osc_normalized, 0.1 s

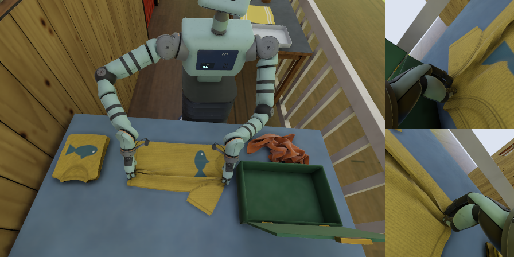R 550 -396 812, 1 0 -100, 100 -9 1, 0, tips 14 37 101, 19 50 104, 4 50 103. L 588 27 812, 1 0 -100, -100 9 -1, 0, tips 14 -38 101, 19 -50 104, 3 -50 103. Base. Camera 863 -180 1697, -53 7 -85, 5 100 5

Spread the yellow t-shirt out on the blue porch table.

[-0.006, 0.003, 0.001, 0.000, 0.000, 0.000, 1.00, 0.000, 0.000, 0.000, 0.000, 0.000, 0.000, -0.001, -0.007, 0.000, -0.004, 0.000, -0.002, 0.000, 0.000, 0.000, 1.00, 0.000, 0.000, 0.000, 0.000, 0.000, 0.000, 0.000, 0.000, 0.000, 0.000, 0.000, 0.000]
